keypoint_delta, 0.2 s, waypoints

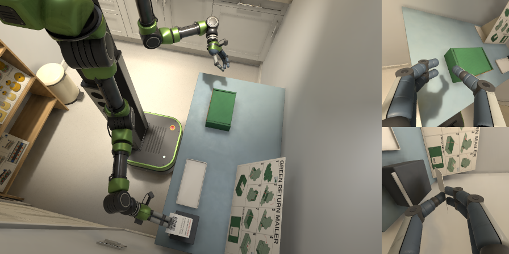R -80 1025 34, 89 31 -32, 29 -95 -11, 0, tips 0 -6 144, 12 5 146, -12 7 146. L 193 1054 842, 50 60 -62, -54 -35 -77, 26, tips 0 22 146, 12 -21 147, -12 -21 147. Base. Camera 2105, 1 91 41, 100 -1 0

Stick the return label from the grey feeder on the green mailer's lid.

R500500499500499500500499500t500513493i500487494m500489495 L509504494519504517505480487t500492498i500506498m500506498 B500500500
